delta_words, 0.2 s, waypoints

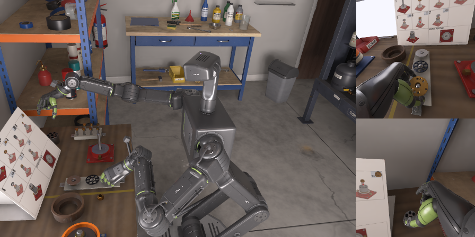R -610 819 1246, -16 89 -43, -94 0 35, 49, tips 15 3 125, 15 90 125, 6 44 75, -10 40 66, -21 39 60. L -249 967 971, -27 89 37, 82 1 57, 36, tips 15 -11 124, 15 -81 125, 6 -44 71, -10 -40 62, -21 -40 56. Base. Camera 992, 3 54 84, 100 -6 0

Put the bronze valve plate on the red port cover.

R right 0 close 1t500500500i500500500m501500500r500499500l500500500 L right 0 close 15t501485499i501512499m500500497r500500497l501500499
